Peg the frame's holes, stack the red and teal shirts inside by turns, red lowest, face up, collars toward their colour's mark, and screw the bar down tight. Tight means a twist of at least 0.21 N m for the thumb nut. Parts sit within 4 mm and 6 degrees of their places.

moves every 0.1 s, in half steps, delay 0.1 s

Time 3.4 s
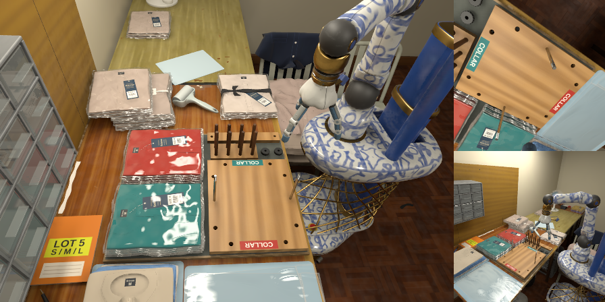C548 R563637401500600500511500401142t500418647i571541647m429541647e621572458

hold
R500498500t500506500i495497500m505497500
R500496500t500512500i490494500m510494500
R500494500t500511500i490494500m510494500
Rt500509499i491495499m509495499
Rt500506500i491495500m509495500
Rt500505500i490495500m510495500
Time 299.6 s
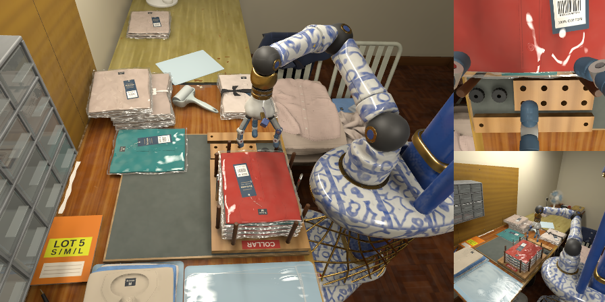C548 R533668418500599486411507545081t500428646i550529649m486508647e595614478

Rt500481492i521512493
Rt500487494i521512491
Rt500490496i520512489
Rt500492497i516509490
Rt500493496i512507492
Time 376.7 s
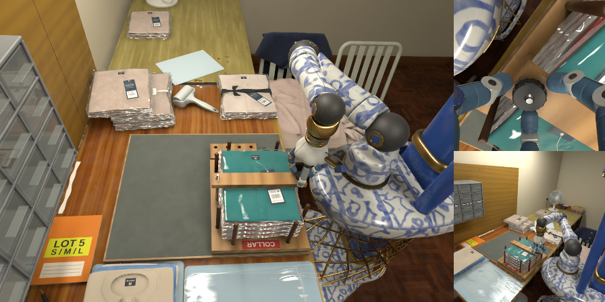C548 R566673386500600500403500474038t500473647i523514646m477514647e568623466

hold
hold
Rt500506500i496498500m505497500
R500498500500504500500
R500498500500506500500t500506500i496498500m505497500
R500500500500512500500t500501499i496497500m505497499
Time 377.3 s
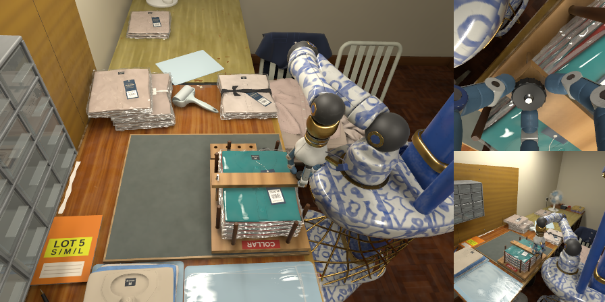C548 R565673386500600500404500472031t500477647i521512646m480512647e568624466

R500500500500552500500t500500499i496497500m501499499
R501500498500594500500i496497500
R500500500500612500500t500506498i497499498m504497498e536436500
R499500502500616500500t500508498i492498496m509494496
R501500503500618500500t500510496i489496494m513491494
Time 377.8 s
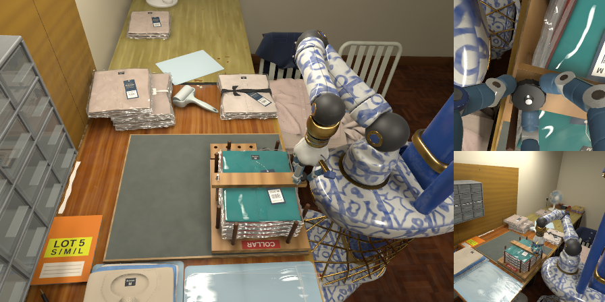C548 R566673385500600501402500520028t500477646i519508647m481512647e574613466

R501500503500610500500t500509497i488497495e541440493
R499500502500568500500
R499498502500524500500
hold
hold
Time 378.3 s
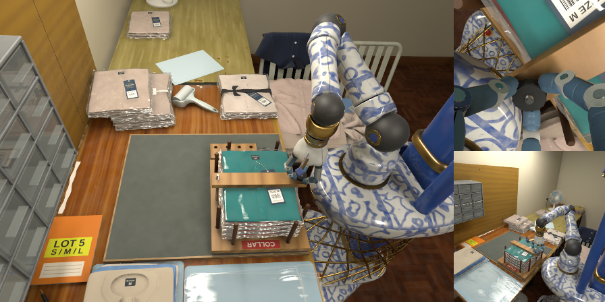C548 R565673386500600501451499587025t500480646i519507646m483512646e581601464

R502500501500528500500
R501500503500554500500
R501500503499564502500
R501500503499560502500i487499495
R500500500500538500500
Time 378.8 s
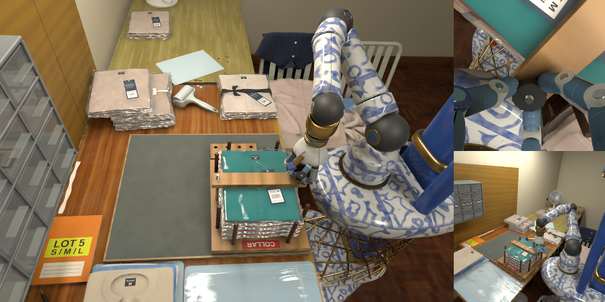C548 R565673386500600501475499597025t500480646i519507646m483512646e585596463

hold
hold
R501500503500538500500
R501500503500578500500
R502500501500592500500
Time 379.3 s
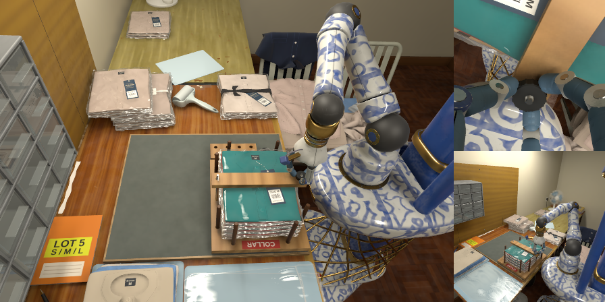C548 R565673386500600500509500600025t500480646i519507646m483512647e589591461

R501500503500592500500
R501500503502594501500
R502500501502588501500i488500496m509491495
R502500501500554500500m510490494
hold
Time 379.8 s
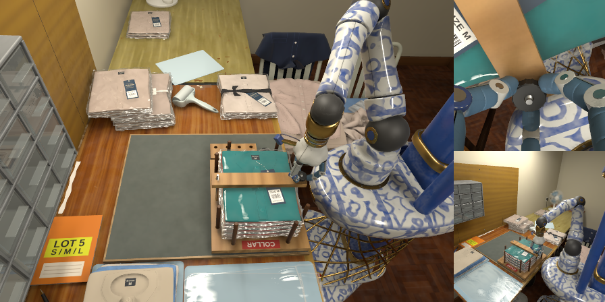C548 R565673386500600501581499558025t500480646i519508646m483512647e600577452

hold
R502500501500528500500
R502500501500554500500
R502500501500564500500
R502500501500560500500
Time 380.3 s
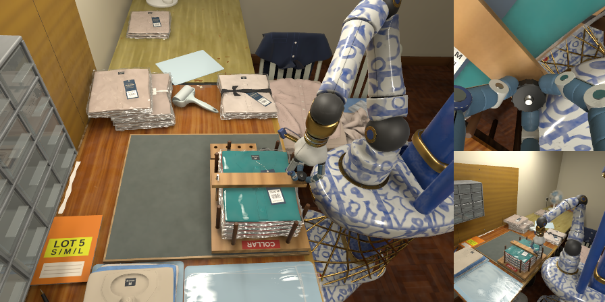C548 R565673386500600500594500534025t500480646i519508646m482512646e603574448

R503500499500538500500
Rt501509496m512491495
hold
hold
R502500501500538500500
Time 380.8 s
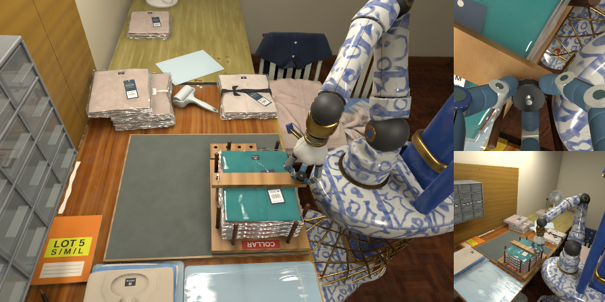C548 R565673386500600500600500505025t500480646i518508646m482512647e607571444

R502500501500576500500
R503500499502590501500t501507497i491500497m510492495e516484472
R503500499500592500500t501508496i489500496m512492494e503496491
R502500501500592500500t501509496i489499496e501498496
R501500498500586500500t501509496e499500497
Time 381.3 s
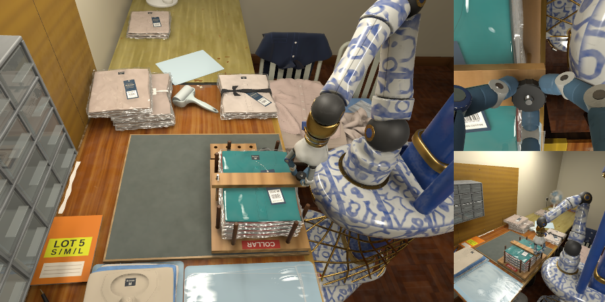C548 R566673386500600500584500445025t500480646i518508646m482512647e610567439

R501500498500554500500t501509496m512491494
hold
hold
hold
R500500500500528500500e497500501
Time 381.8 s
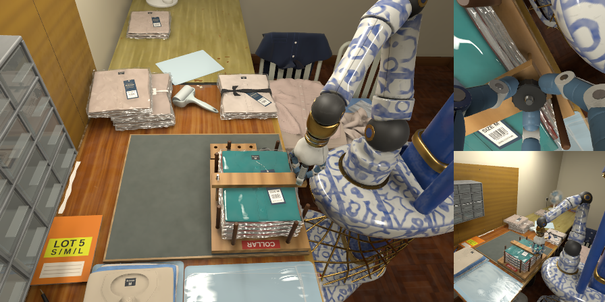C548 R566673386500600501555501416025t500480646i519508646m483513647e611567438

R500500500500556500500e499500497
R501500498500564500500t501507497i490502497m510491495e499500497
R501500498500560500500t501506498i492502498m508492496
R500500500500538500500i491501497
Rt501507497i489501497m510491495
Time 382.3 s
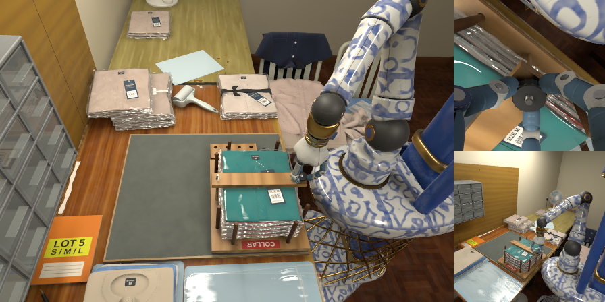C548 R566673386500600500514500401025t500480646i519508646m483513647e611567437

Rt501508496i488500496m511491494
Rt501509496m511490494
R500500500500504500500t501508497
R501500498500528500500t501508497
R501500498500552500500t501508497
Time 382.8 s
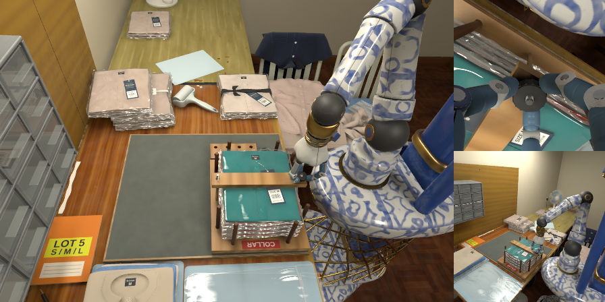C548 R566673386500600500508500400025t500481646i519508646m483513647e612566437

R501500498500562500500
R500500500500560500500
R500500500500538500500i489501496m510491494
Rt501509496i488500496m512490494
Rt501508496
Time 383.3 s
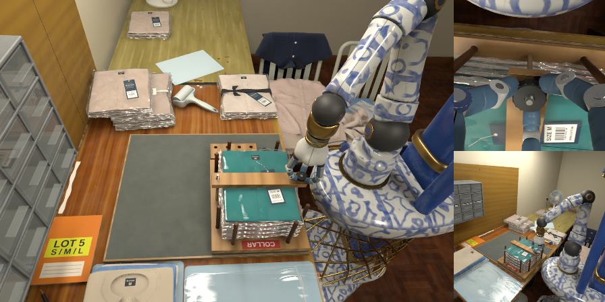C548 R566673386500600501462501408025t500480646i519508646m483513647e615563430

Rt501508496
Rt501506497i492499497m509492495
Rt500502499i497500499m503497498
R500500500500498500500t500499500i501500500m499500500
R500500500500496500500t500499500i501501500m499501500
R500500500501488498500t500498500i501502500m499501500
R500500500501450498500t500498500i502502500m498501500
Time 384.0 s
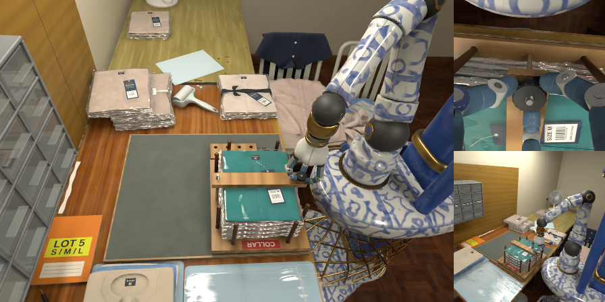C548 R566673386500600500462500407028t500479646i520508646m481514647e615563430

R500500500500412500500t500496500i503503500m496502500e476520545
R499500502500394500500t500496500i503503500m496500500
R499500502500390500500i502503500
R500500500500390500500
R500498500500390500500m500499500
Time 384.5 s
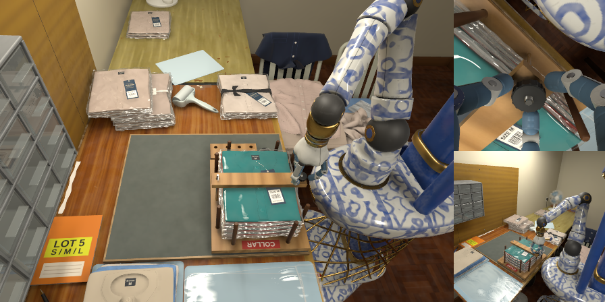C548 R566673386500600500538500408037t500474646i523512646m477515647e608570442

R500498500500392500500i500501500m500499500e453546550
R499500502500390500500
R500500500500390500500
R498500499500390500500
R498500499502392501500
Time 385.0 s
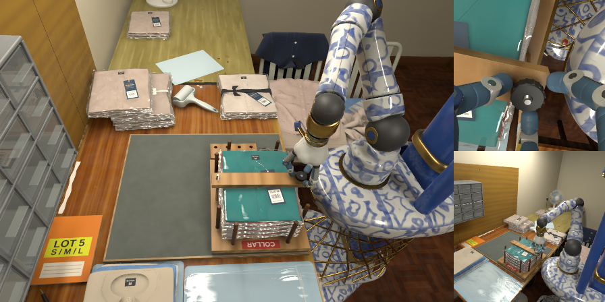C548 R566673386500600500599500487037t500474646i524513647m477514647e595584457

R500500500500390500500
R500500500500390500500e452568524
R500500500500392500500
R500500500500390500500
R501500498500390500500e457562508
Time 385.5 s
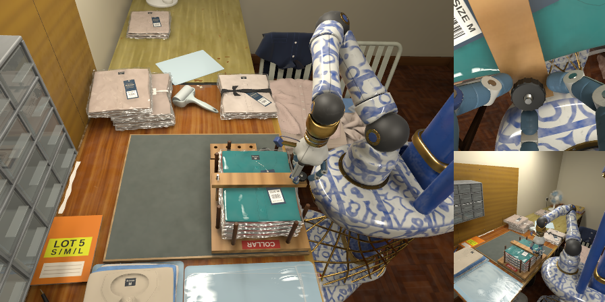C548 R566673386500600500569500572037t500474646i524513647m477514647e582601465

R500500500502390501500
R498500499500390500500e459564496
R501500498500390500500
R501500498500390500500e465558492
R501500498500390500500e480532495
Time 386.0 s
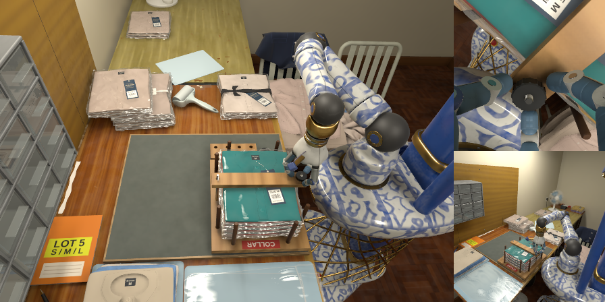C548 R565673386500600500472500596037t500474646i524513647m477513647e571618467

R500500500503390499500e494502498
R502500501502390501500e495504496
R501500498500390500500e496504499
R500498500501392498500e501496503
R502498501501398498500e498502499
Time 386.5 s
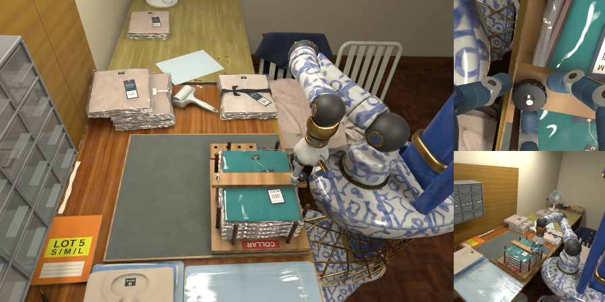C548 R566673386500600500401499514037t500474646i524513647m477513647e568623466

R500500500500436500500
R500500500
R500500500500496500500
hold
R500500500
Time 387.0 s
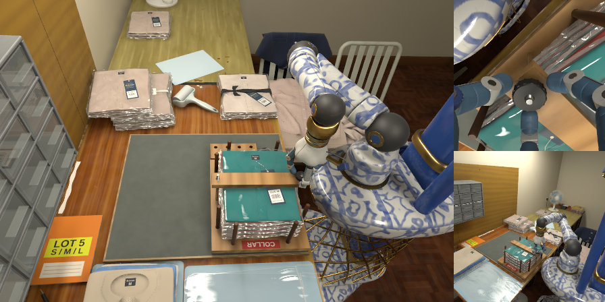C548 R566673386500600500406500466037t500474646i524513647m477513647e568624466

R500500500500502500500t500502501i498499500m503498500
R500498500500504500500t500504501i496498500m505497500
R500498500500504500500t500504500i496498500
R500500500500504500500t500506500i496498500m505497500
R500500500500512500500t500506500i496498500m501500500
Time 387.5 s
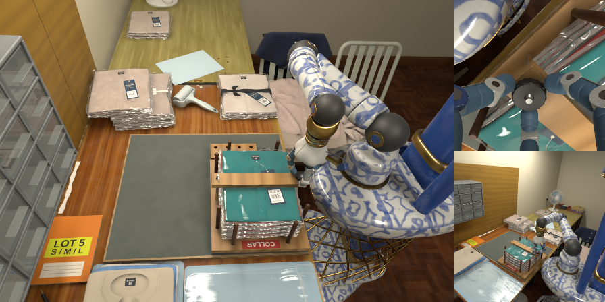C548 R566673386500600500406500467031t500477647i521512647m480512647e568624466

R500500500500552500500t500501500i496498500
R500500500500594500500t500503498i498499499m504497498
R500500500500614500500t500506497i494497497m508493496e537436502
R498500499500616500500t500510496i490496495m511492495
R499500502500616500500t500510496i487496494m512491494
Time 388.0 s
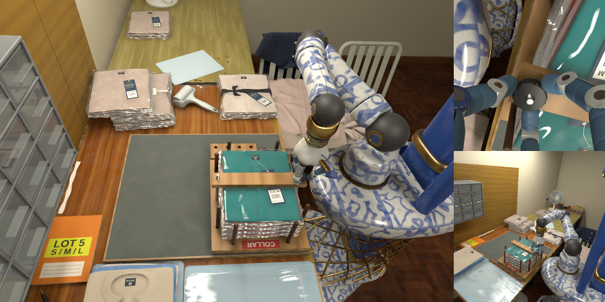C548 R566673386500600501403500526026t500479647i519509647m482512647e574613466

R500498500499610502500t500508497i488500496m508490495e541442493
R500498500499568502500t500509497i487501496m508489495
R499498502500524500500t500509496i486501495m508487494
R499500502500504500500i485501495
hold
